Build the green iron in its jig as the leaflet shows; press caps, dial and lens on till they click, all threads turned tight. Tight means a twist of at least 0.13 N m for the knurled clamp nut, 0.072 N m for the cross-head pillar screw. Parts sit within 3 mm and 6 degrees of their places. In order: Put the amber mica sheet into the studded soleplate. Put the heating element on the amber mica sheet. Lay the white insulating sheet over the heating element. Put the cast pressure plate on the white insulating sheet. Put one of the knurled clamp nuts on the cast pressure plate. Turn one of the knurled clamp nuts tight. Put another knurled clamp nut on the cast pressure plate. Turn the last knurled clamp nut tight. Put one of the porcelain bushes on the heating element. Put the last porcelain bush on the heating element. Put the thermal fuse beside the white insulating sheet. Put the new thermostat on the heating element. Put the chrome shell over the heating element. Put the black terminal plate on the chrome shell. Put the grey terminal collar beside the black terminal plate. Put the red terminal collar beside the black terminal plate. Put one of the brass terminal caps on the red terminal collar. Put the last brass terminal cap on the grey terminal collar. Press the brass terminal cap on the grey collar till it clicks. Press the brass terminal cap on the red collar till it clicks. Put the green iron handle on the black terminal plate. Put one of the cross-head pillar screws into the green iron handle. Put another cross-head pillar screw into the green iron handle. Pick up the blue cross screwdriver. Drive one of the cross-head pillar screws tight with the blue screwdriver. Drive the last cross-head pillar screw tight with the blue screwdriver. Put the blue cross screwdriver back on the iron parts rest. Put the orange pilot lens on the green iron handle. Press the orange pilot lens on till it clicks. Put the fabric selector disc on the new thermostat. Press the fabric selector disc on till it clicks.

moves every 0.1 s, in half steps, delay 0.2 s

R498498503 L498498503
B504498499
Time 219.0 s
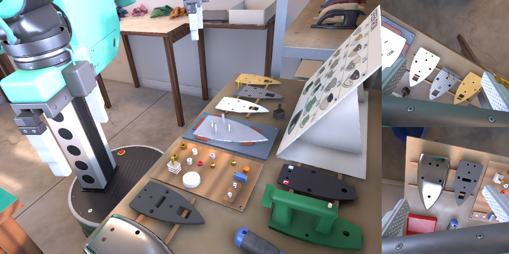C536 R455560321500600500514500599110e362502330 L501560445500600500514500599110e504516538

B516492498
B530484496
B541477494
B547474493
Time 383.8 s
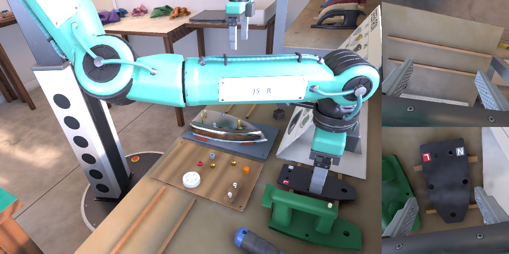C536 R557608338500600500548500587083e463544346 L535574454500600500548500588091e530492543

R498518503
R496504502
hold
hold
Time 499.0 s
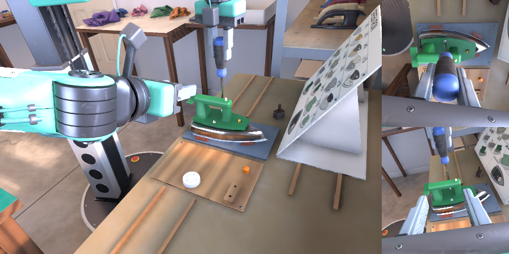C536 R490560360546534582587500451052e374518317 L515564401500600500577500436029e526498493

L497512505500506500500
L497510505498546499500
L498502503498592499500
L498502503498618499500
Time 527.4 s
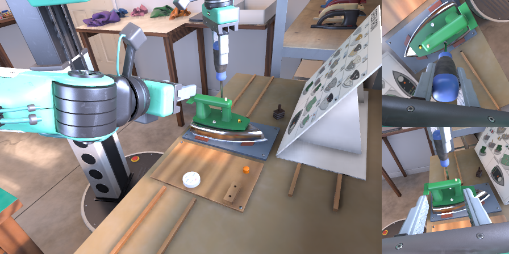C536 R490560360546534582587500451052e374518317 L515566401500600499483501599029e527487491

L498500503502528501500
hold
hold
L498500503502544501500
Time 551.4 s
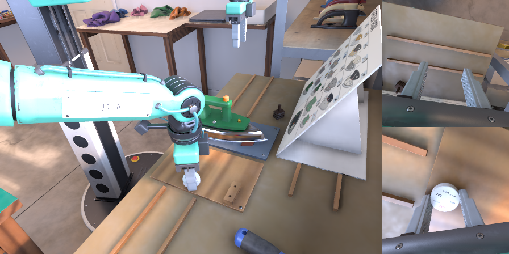C536 R491615348500600500501500600040e413524311 L535574454500600500548500588050e532479538

R499434502
R499408502
R500400504
R506396509
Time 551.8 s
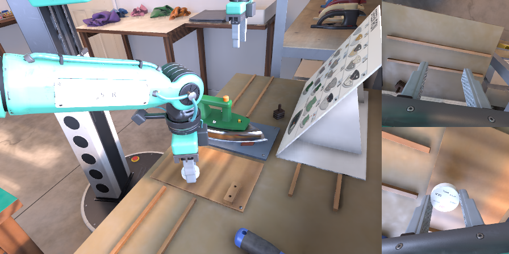C536 R491607348500600500501500600040e412521310 L535574454500600500548500588050e532479538

R516402520
R537426540
R556452561502498501500
R567478573503496499500
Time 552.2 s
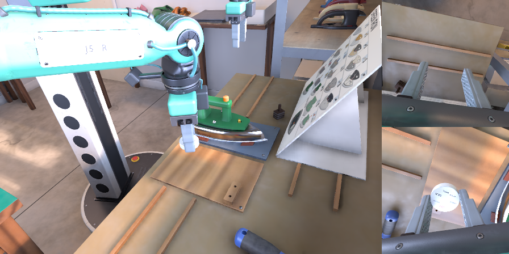C536 R493586351500600499501501600040e412512306 L535574454500600500548500588050e532479538

R571492578501496498500
R572498581500496500500e592560549
R570498580500496500500
R570498577500496500500
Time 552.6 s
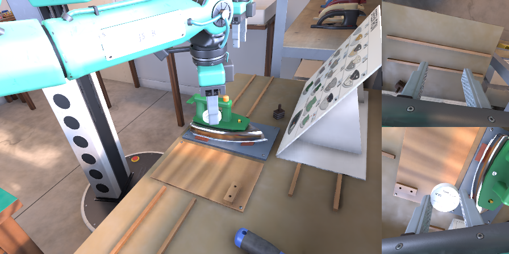C536 R507582366500600501498499600040e427524313 L535574454500600500548500588050e532479538

R568504576499496497500
R558526565499496497500
R545552552
R526570530
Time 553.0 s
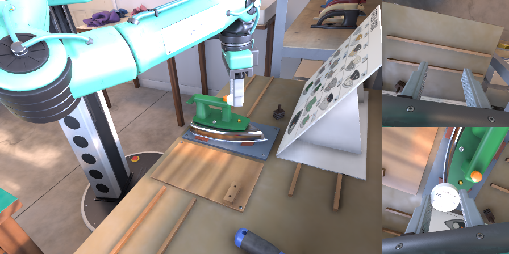C536 R522583381500600501496499600040e445534325 L535574454500600500548500588050e532479537

R504574512
R487558506
R481536507
R486516508
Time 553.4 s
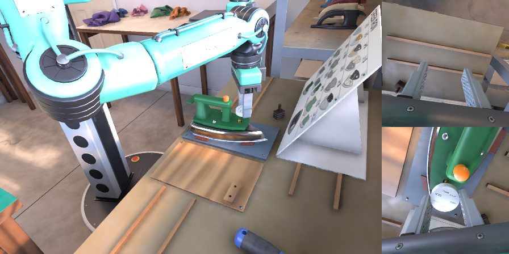C536 R527597387500600501495499600040e450541333 L535574454500600500548500588050e532479537

hold
hold
hold
hold
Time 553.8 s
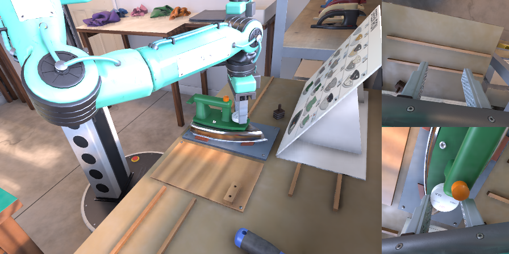C536 R525601388501600501495499600040e448542333 L535574454500600500548500588050e532479538

hold
hold
R497498501
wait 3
R499502502
R499506502
R499506502
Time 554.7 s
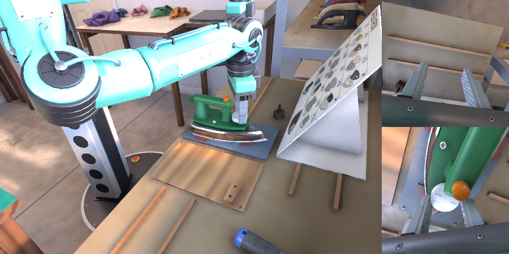C536 R525601388501600501495499600040e448542333 L535574454500600500548500588050e532479538

R497504501
R497502501
hold
hold
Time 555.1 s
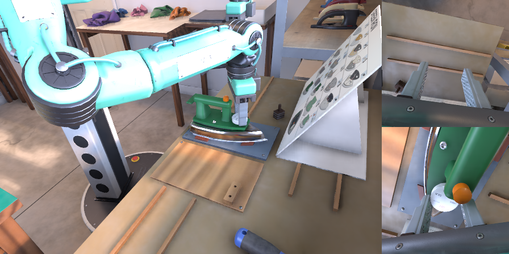C536 R525602388500600501495499600040e448543334 L535574454500600500548500588050e532479538

R499500502
R499502502
hold
hold
hold
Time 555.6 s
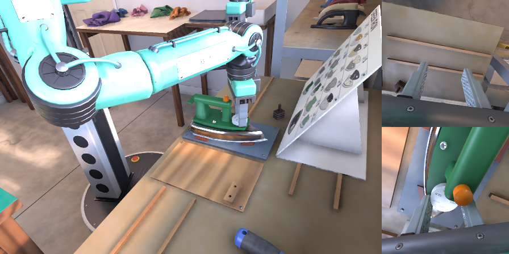C536 R525603388500600501495499600040e448543334 L535574454500600500548500588050e532479538

hold
R497500501500500500510
R497500501500500500508
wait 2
R499490502
R497476501
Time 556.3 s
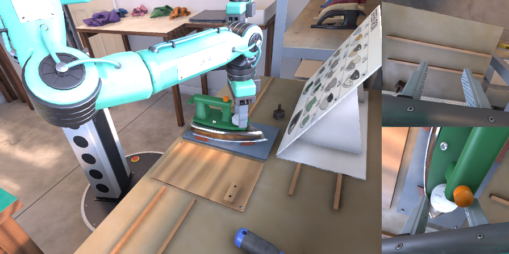C536 R525603388500600501495499600048e448543334 L535574454500600500548500588050e532479538

R497474501497500501500
R497484501
hold
hold
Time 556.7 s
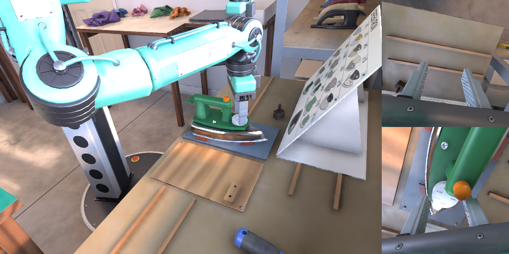C536 R524600387500600500495500600048e448542333 L535574454500600500548500588050e532479538

hold
R499498502500500500460
R499498502500500500460
R499498502500500500460
hold
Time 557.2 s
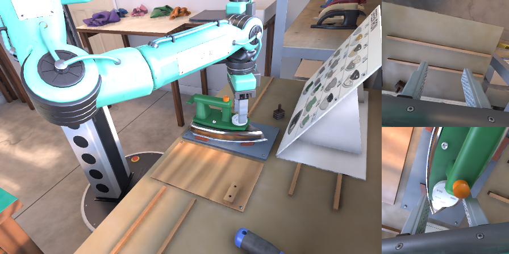C536 R524600387500600500495500600040e449542333 L535574454500600500548500588050e532479538

hold
hold
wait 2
R499502502
R499506502
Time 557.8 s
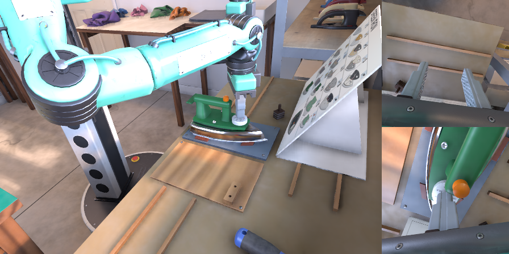C536 R525600387500600500495500600000e449542333 L535574454500600500548500588050e532479538

R498508503
hold
hold
R497508501
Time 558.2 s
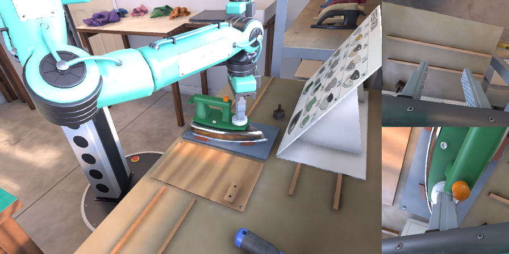C536 R525601388500600500495500600000e449542334 L535574454500600500548500588050e532479538

R497516501
R497524501
R497530501500500500500
hold
hold
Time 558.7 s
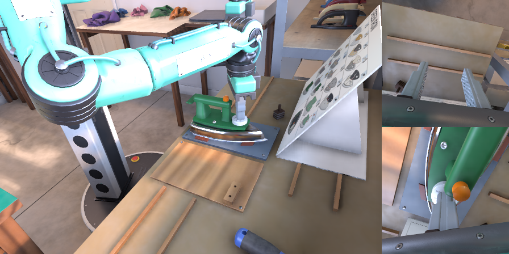C536 R525601388500600500495500600000e449543334 L535574454500600500548500588050e532479537

R496518502
R496510502
R496504502
R496500502
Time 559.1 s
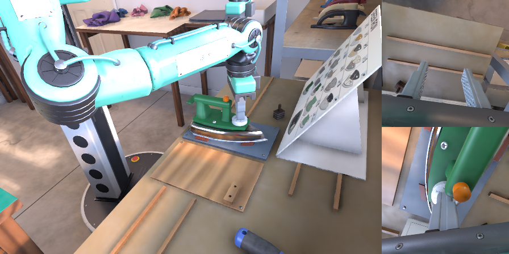C536 R525601388500600500495500600000e449543334 L535574454500600500548500588050e532479537

R498498503
hold
hold
R497500501
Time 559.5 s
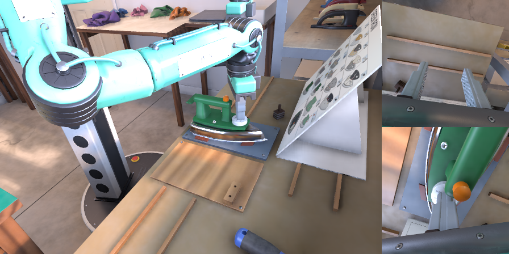C536 R525601388500600500495500600000e449543334 L535574454500600500548500588050e532479538

R497494501500500500530
R497464501
R500432500e514476485
R498414499
R493412496
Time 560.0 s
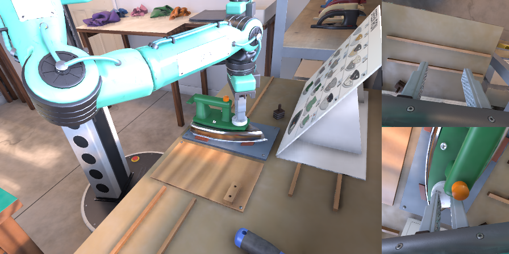C536 R524599388500600500495500600025e449542333 L535574454500600500548500588050e532479538

R477430481
R460452463
R439472443
R426480430
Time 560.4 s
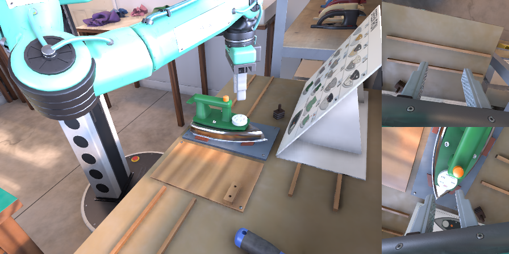C536 R523582386500600500495500600030e449536328 L535574454500600500548500588050e532479538

R419484423
R418484420
R421484422
R422486425
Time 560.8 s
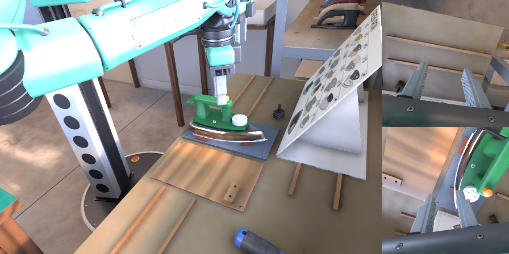C536 R508577372501600500495500600030e433527316 L535574454500600500548500588050e532479538

R434498440
R451508455
R473510476
hold
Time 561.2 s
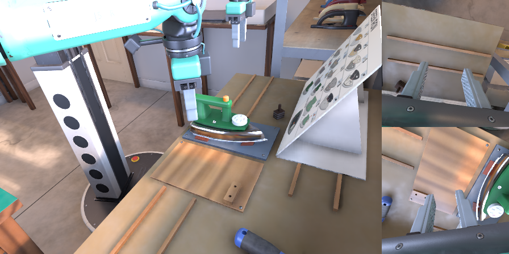C536 R493575356501600500495500600030e415511306 L535574454500600500548500588050e532479538

hold
hold
hold
hold
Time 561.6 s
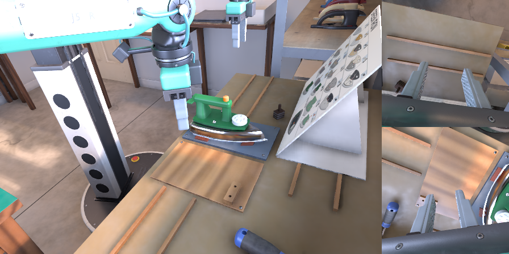C536 R490577353500600500495500600030e411507305 L535574454500600500548500588050e532479538

hold
hold
hold
hold
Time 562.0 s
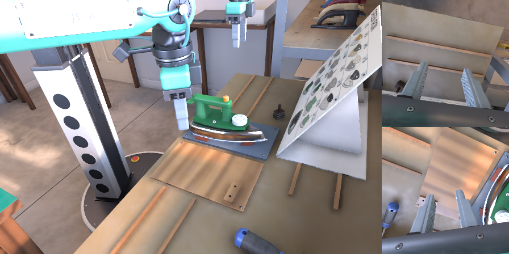C536 R490577353500600500495500600030e411507305 L535574454500600500548500588050e532479538

hold
hold
hold
hold
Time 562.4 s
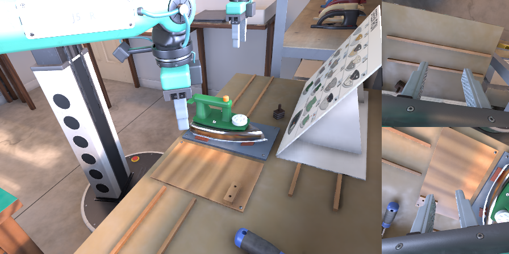C536 R490577353500600500495500600030e411507305 L535574454500600500548500588050e532479538

done
